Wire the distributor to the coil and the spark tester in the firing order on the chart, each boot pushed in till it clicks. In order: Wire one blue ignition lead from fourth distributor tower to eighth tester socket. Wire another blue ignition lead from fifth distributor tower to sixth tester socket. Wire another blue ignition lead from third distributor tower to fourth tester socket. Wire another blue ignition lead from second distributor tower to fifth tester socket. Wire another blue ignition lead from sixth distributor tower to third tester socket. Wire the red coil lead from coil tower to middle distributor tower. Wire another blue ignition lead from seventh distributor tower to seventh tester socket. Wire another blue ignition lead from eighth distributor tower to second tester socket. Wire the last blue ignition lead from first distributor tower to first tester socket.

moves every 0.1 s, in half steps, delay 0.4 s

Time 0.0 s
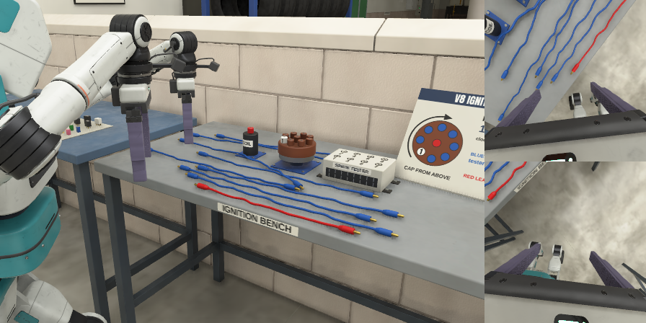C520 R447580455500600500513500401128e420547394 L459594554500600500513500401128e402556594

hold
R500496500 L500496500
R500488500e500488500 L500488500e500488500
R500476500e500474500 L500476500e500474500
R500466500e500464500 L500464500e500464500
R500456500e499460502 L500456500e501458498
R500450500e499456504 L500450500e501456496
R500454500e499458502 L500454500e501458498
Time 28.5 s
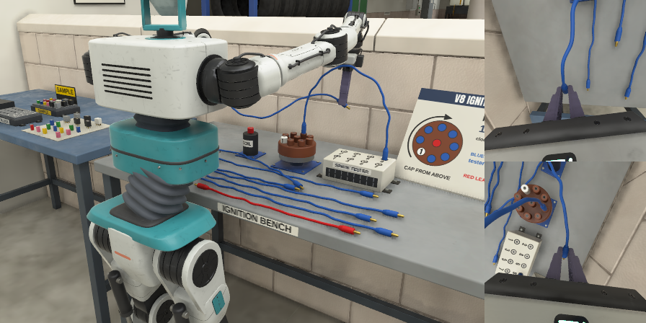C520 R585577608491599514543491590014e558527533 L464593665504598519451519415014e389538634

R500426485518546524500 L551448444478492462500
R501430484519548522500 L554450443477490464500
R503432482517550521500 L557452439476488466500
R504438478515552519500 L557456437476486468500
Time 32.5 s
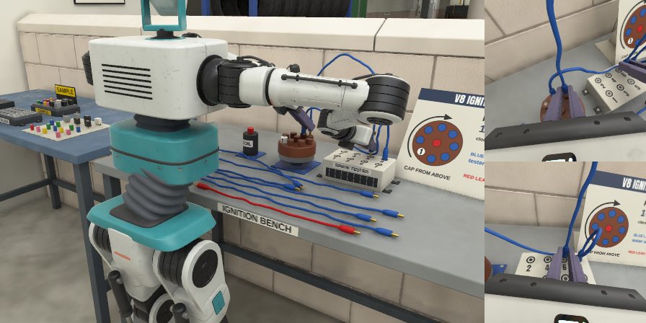C520 R600607564563547562570500428014e568545454 L556600593559570540556500417014e456536609

R502544501 L500544500
hold
hold
R501536498
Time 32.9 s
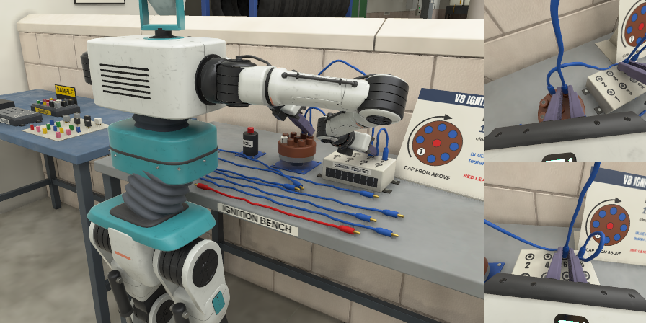C520 R600610564565543563570500428014e569546457 L556603593561567541556500417015e457539609

hold
hold
hold
hold
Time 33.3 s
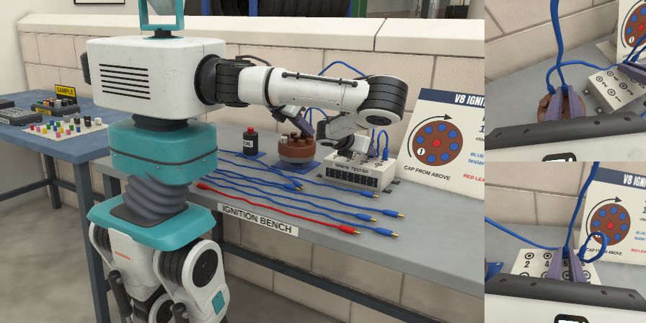C520 R600610564565543563570500428015e569547457 L556603593562567542556500417014e457540609

R500518500496500505500 L500520500496500505500
R500504500499500502514 L500504500499500502514e498490501
R498500499500500500506 L500502500500500500506
L500500500
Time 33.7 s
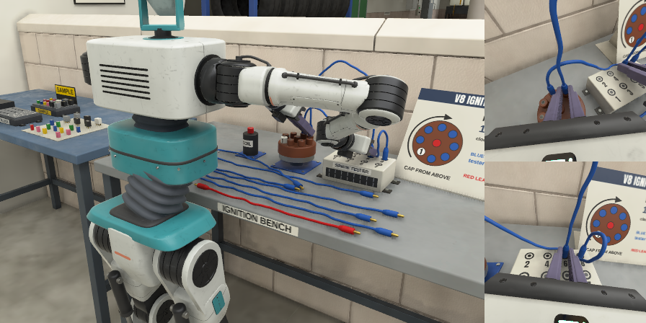C520 R600610564565543563570500428015e569547457 L556603593562567542556500417014e457540609

hold
hold
hold
R500500500 L498500499
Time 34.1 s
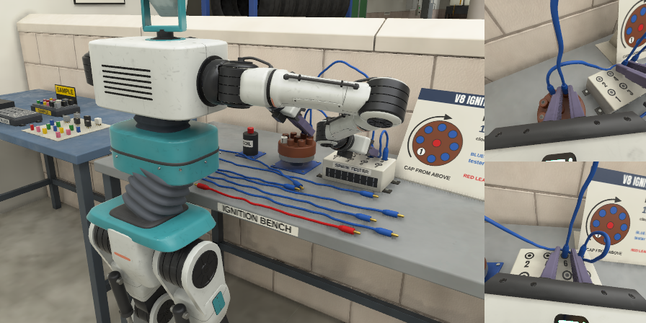C520 R600610564565542563570500428021e569547456 L556603593562566542556500417029e456539609

R493496494 L493494496
R484490485 L486484490
R474484474 L476472483
R468478466500500500507 L466466480500500500506
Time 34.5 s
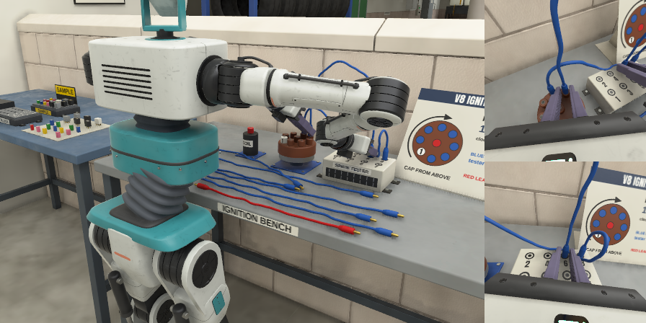C520 R600610564565543563570500428020e569547456 L556603593562567542556500417020e456538609

R469476464 L468466480
R477476464501504502500 L471468485498498499500
R503474459505512512500 L465462490495498496500e479472515
R531468459508518517500 L457454492493498494500
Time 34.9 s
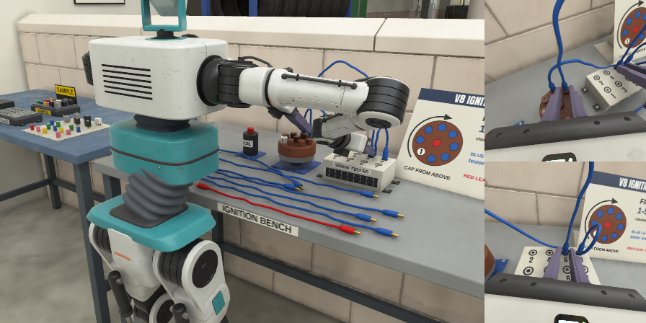C520 R593606558565543563570500428021e566546450 L550597589562566541556499417020e454535611

R552454471508516509500 L452448494494496492500
R561442484503510497500 L458456494
R548440491499502487500 L485478487501500502500
R529446494499496481500 L509498477506502508500
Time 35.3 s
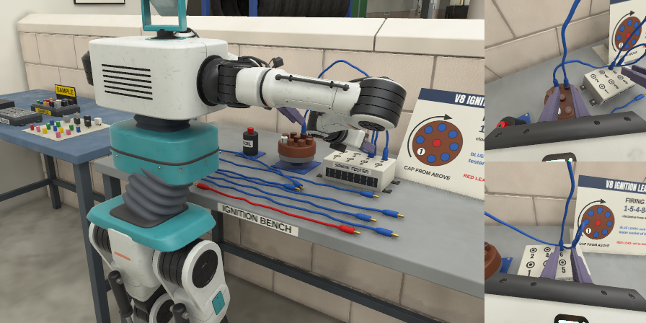C520 R595601550566546559564507423027e559545440 L543589587564566540557495418026e450529614

R517458492499494483500 L511500476508504509500
R510472493499496489500e484504485 L503496482507502506500
R504484495e490506491 L498496493
Re497502497
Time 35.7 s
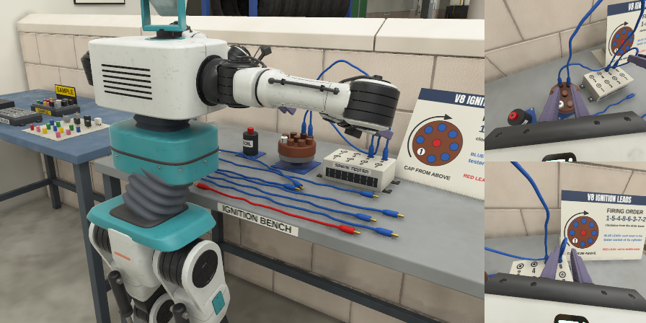C520 R605588548571540558562503422027e555544435 L539583584563566541557496418026e449526614

hold
hold
B499500499
B494500490
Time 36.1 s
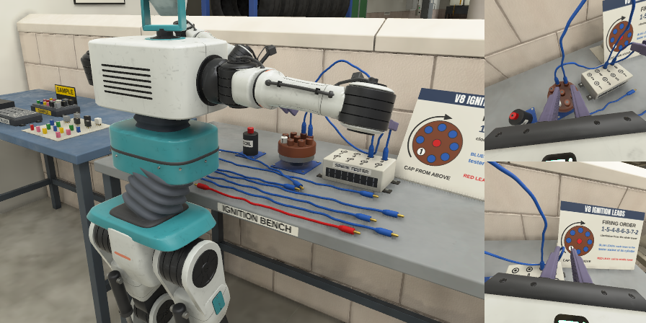C520 R606584547572537559564500423027e553545433 L539582582562566542556500417026e451525612

B485500473
R500498494 L500498494 B475501455
L500498492 B469502444
R499498496 B466502440
B468502443
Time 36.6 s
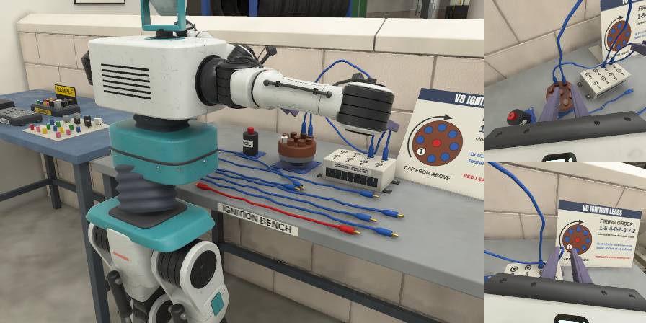C520 R605585539574537556561500420027e549545427 L540583577563567539553499415026e453525609

B474501452
B483500468
R501502504 B493500487
R502502507 L501502504
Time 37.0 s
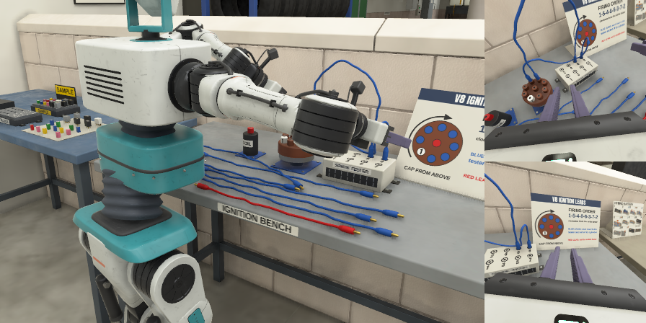C520 R598584498583537543546500411027e523544398 L541582547569566528538500407026e461525594

R502502507
L499500502
hold
hold
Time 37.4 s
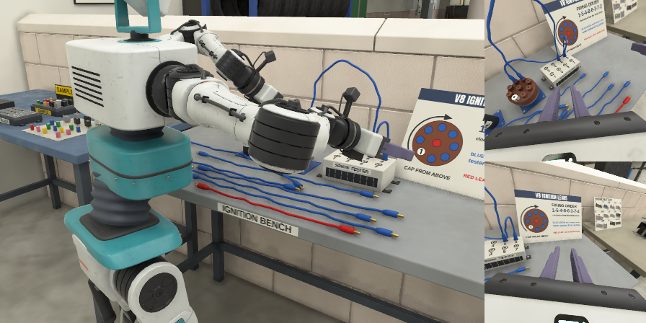C520 R594584486585537538541500409027e513544390 L540582537571566524532500405026e463525589

hold
hold
hold
hold
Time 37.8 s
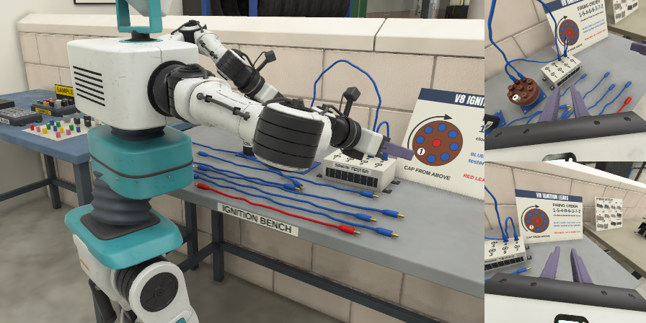C520 R595584486585537538541500409027e514544391 L540582538571566524532500405026e463525590

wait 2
R497508512493494504497 L487508509501504504497
R495516526483488508500 L474516518500508508497
R490518541472480511500 L465522529501514513500
R488516551463474512500 L458524538503520520500
R485514554457468513500 L452526543505524526500
R483512553455464512500 L450524544506528529500e447490554
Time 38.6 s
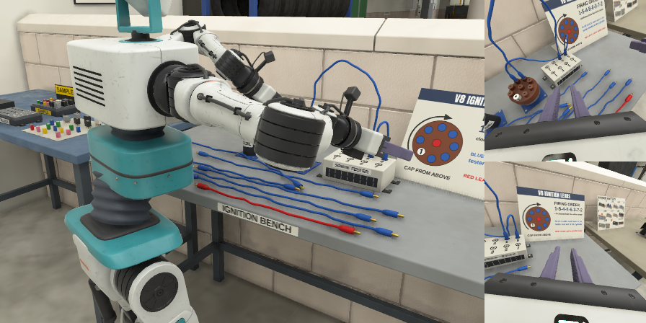C520 R594586489582541539545496411026e516544392 L537584539570568522530501404023e461525593

R480510548453460511500 L448524543507528533500
R482510543452460509500 L448522543508526536500
R484514535450460507500 L449520541510526538500
R485516529451460505500 L449520541512526539500
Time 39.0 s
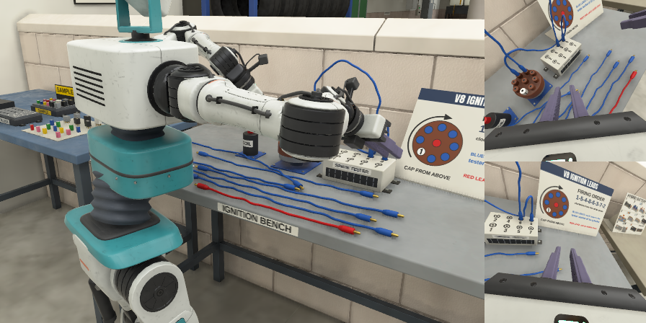C520 R591589500568561541565476428024e526543400 L527589549560579513511508401023e451525605

R487516525449460504500 L447520539514522539500
R486516519449460502500e541478568 L446522536513520541500
R488518513448460500500 L444522534513520541500
R492520506449462498500 L443522533515518542500
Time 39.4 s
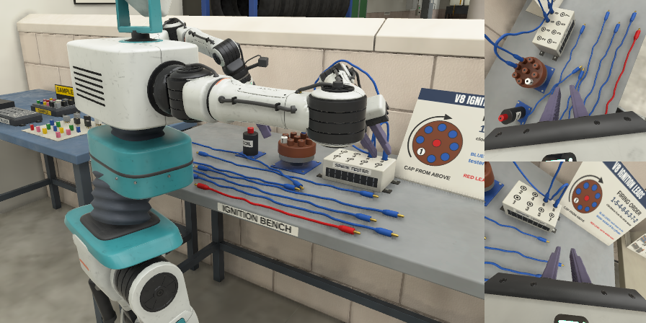C520 R587592508553578533584459464024e537541412 L515594558538592509488515402023e444524611

R493524502449462498500 L441522531515516544500e520494483
R496524499447462497500 L442522529514514546500
R497526495447464497500 L442522529515512544500
R500530492447464495500 L440526527513512543500
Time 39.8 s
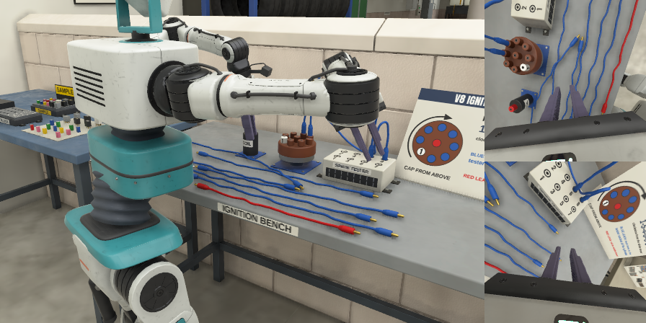C520 R584596511545589512588454513024e545537426 L501599566506598516466517407023e445524610

R502534486447466495500 L439528524510510545500
R505536483447468495500 L440530522511508543500e531514473
R510540480448470493500 L444534519510506538500e527504472
R513544477452472494500 L449534517509504534500e526512474
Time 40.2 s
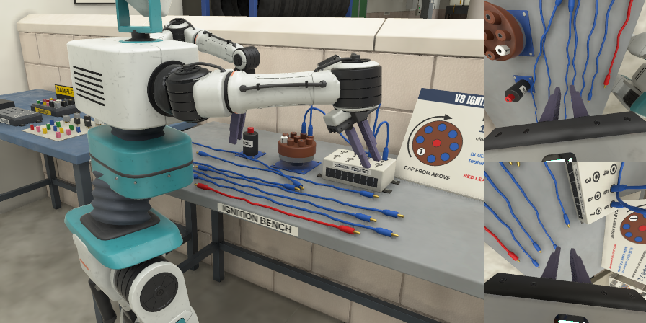C520 R584602510546588492579464549024e550535441 L490604572479595525454513412023e450525606

R515544477460476495500 L458534515506504529500e521512479
R516540480468482495500 L467534513504502522500e515508484
R513534485478488498500 L477530508e509508492
R511526491486492498500 L486524506501500504500
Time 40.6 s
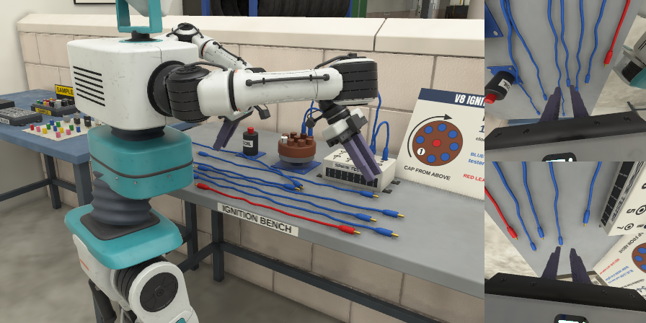C520 R586610506554579470563486576024e552537453 L478611576454583533447504415023e456528600

R505516495 L493514504
hold
R500500500500500500500
hold
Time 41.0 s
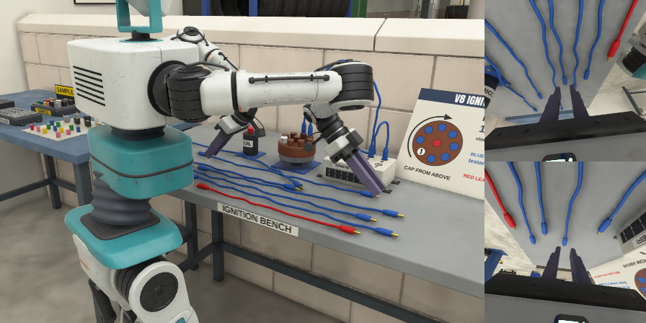C520 R589618502559571462555500584024e552540459 L472617578446576535446500416023e458530598

R502504499 L498504501
R513522489 L487524509501502498500
R524542480498500499500 L476546518501504498500
R529544479 L474548518
R523536484 L477538514
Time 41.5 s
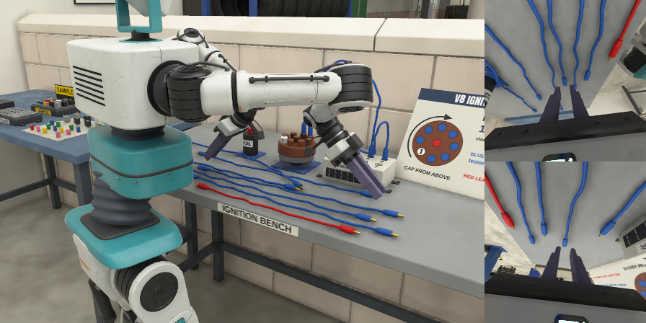C520 R589619502560571462554500584024e552541459 L472618578446576535446500416023e458531598

R518524488 L485526510
R510516493 L490518507
R505508497
R502502499 L498502499
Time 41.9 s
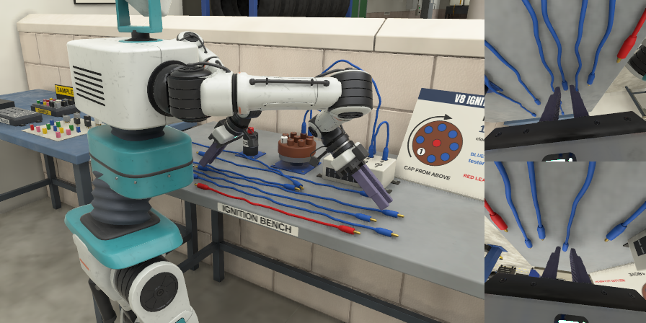C520 R594627498560570461554501584024e552545458 L467627582447577536444501417023e456535602

R502502499500500500476 L500502500500500500476
hold
hold
hold
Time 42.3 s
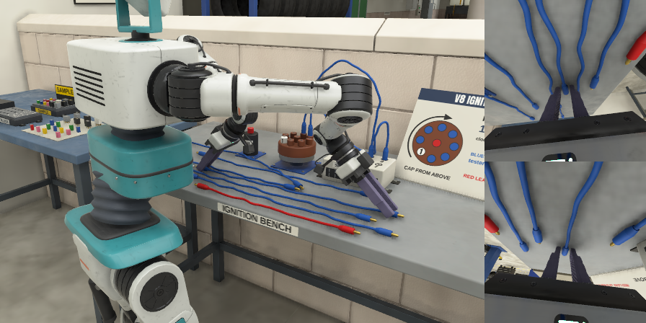C520 R596629497560570461554501584024e552546458 L465630583447577536444501417023e456537602

hold
hold
hold
hold
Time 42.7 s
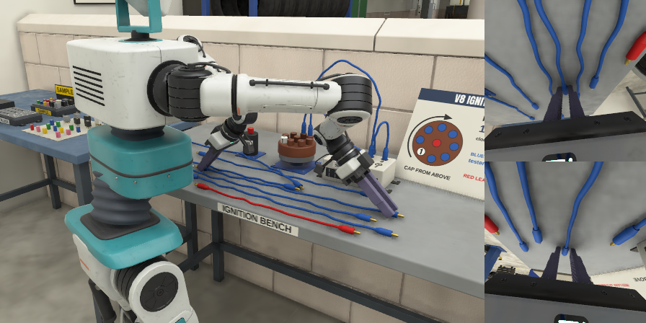C520 R596629497560570461554500584015e552546457 L465630583447577536444501417014e456537602

R499494502509502511500e501486484 L504494501495500488500
R496484505519502520500 L508484500488500476500
R490470512530502527500 L513468498483498464500e439446547
R487462517538502534500 L520458495482498455500
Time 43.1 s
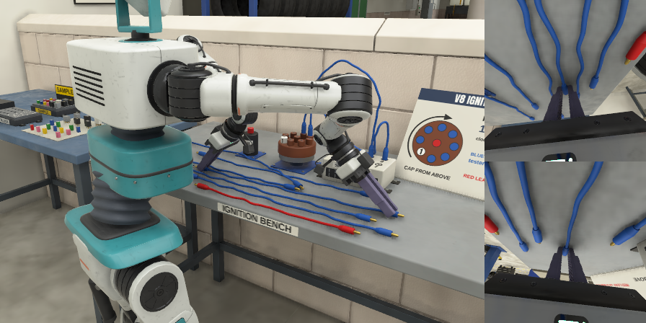C520 R596629497560570461554500584015e552546458 L465630583447577536444500417014e456537602

R487460523545504540500 L526456495479496448500
R486462527547508540500 L530460496478494446500
R487466532547510540500 L534464497479490444500
R484468533546512542500 L538464496476488445500
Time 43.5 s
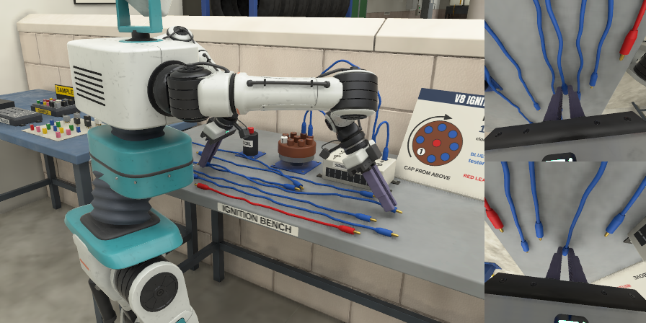C520 R595624499543587477556494582015e551541445 L468624582469591527446506416014e443526612

R484470535546516542500e493504475 L540464497476488445500
R485468537544520542500e496506484 L542464499476484445500
R485466539542524543500e498510493 L541464501474482447500
R485468539539526545500e501514498 L545462503473480449500
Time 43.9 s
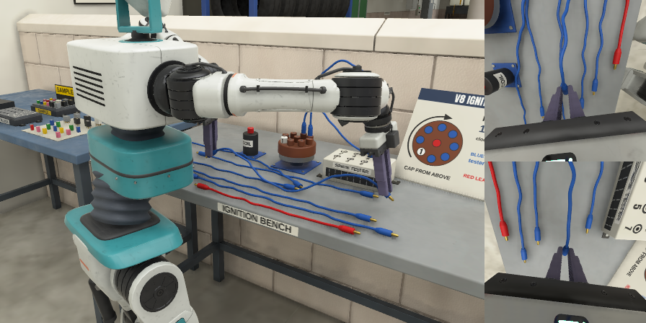C520 R591615507509599512567485573015e548540434 L477614581513599508457513411014e418523623

R485468544535530543500 L549462504472476452500
R487468546532534542500 L550460506471472456500
R489468553524540538500 L555458512473466463500
R492468558516544532500 L560460515475462472500e510514501
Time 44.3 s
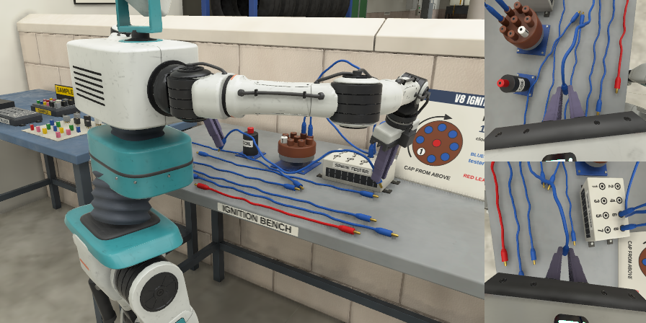C520 R588609514486591539582489557015e548542432 L485607582547588496473510404014e394531627

R494470563503548520500 L569462520482458489500
R500474566491552508500 L576464524489456503500
R500482571485554502500 L580468527492454512500
R500484573484552499500 L581472529494454515500e624460481
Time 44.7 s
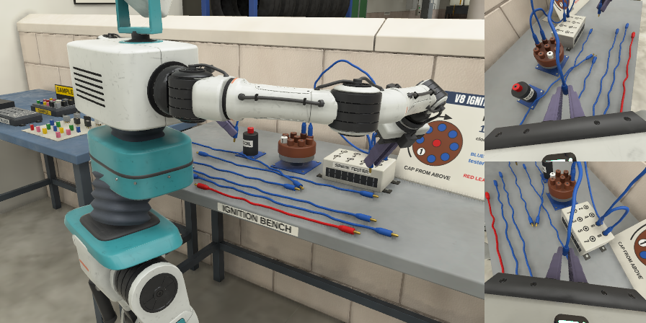C520 R586602525477576560595506529015e548545433 L497598584570571495498494400014e387537627

R503488578484550498500 L583478530496456513500e621462470
R505494583488550497500 L588482534501460511500e612474464
R508502590496544493500e510468580 L593494537507468504500e603490459
R513512593505534489500e505480576 L593506539514476496500e586500460
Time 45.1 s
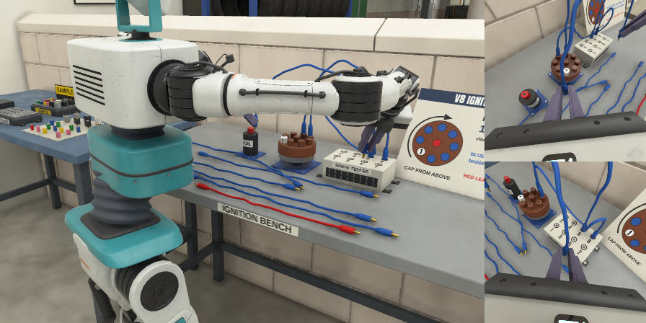C520 R586597543501583556598509485015e549539437 L516591591562577515537488408014e411530626

R516520582517518484500 L576514539520486487500
R516524561524506482500 L556518531524496482500
R512520537523502486500 L536516521521502483500
R508512521518500488500 L521512514516502488500
